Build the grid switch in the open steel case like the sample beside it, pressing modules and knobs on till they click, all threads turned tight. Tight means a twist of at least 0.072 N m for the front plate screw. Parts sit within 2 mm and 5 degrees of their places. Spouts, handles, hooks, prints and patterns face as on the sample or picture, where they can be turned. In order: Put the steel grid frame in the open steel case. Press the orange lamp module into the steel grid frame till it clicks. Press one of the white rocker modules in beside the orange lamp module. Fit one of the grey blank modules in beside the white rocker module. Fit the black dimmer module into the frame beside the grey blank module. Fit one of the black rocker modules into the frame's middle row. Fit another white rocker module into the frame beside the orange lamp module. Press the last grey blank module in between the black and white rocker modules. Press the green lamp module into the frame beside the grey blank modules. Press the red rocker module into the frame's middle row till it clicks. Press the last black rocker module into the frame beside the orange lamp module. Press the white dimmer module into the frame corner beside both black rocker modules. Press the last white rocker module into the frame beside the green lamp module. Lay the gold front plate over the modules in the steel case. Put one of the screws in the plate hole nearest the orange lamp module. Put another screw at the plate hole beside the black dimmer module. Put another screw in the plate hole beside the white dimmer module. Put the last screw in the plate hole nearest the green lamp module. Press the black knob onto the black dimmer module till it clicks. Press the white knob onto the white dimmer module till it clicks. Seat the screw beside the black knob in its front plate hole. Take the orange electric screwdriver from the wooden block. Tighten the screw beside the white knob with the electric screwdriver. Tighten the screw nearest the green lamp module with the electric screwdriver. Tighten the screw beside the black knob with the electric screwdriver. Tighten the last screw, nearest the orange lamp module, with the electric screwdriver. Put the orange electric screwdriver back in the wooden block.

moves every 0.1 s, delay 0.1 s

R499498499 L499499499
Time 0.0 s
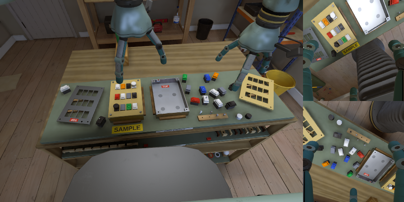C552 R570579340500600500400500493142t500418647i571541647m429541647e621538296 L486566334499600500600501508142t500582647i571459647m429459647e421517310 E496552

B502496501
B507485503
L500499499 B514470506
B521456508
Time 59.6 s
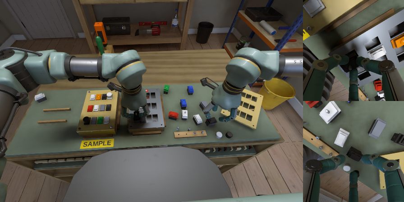C552 R561622325500600500597500526038t500473647i523514647m477513646e622545295 L483621326500600506493494600018t500515645i517491646m485491645e413559314 E496552

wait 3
L498499498
R498498499
hold
hold
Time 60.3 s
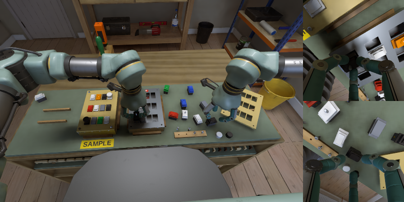C552 R561622325500600500597500526038t500473647i523514647m477513646e622545295 L483621325500600506493494600018t500515645i517491646m485491645e413559314 E496552

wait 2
R499499499 L498499500
L498499502500499500500
hold
L499500501t500497499i488504495m512503495
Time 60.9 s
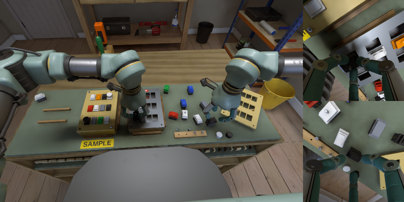C552 R561622325500600500597500526038t500473647i523514647m477513646e622545295 L482621326500600506492494600018t500515645i517491646m485491645e413559314 E496552

L499502500
L499505499
L499508499
L499510499
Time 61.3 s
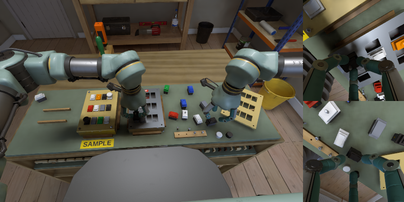C552 R561622325500600500597500526038t500473647i523514647m477513646e622545295 L482622326500600505492495600018t500515645i517491646m484491646e413560314 E496552

L499508499
hold
Li489503495
hold
hold
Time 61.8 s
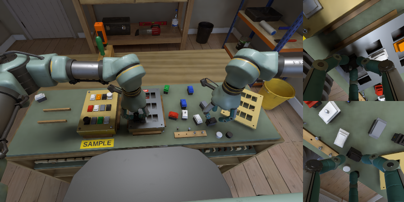C552 R561622325500600500597500526038t500473647i523514647m477513646e622545296 L482624327500600506492494599018t500515645i517491646m484492646e413561314 E496552

R499507499 L499500499t500498499i494502498m506501498
R499516499500499500500 L499498499t500500499i500500501m501500500
R499522499 Lt500502500i501499500m499499500
R500522499500498500500 Lt500503500i502499500m498499500
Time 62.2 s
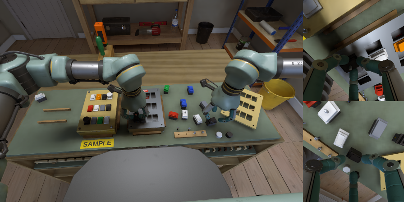C552 R561624325500600500596500526038t500473647i523514647m477513646e622546296 L482624327500600506492494600019t500515645i517491646m484491646e413561314 E496552

R500519498 Lt500504501i503498500m497498500
R499515498 Lt500506501i504497500m496497500
R499510498 Lt500506500i504497500m496497500
Lt500504500i502498500
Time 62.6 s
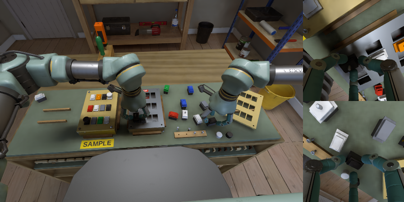C552 R561630325500600499596500528038t500473647i523514647m477513646e622549296 L482624326500600505492495600027t500520646i520489646m481489646e413561313 E496552

Li500500501m499499501
Rt500504500i496498500m503498500 Lt500501501
Rt500505500i496497500m504498500
Rt500505500i495497500m504498500
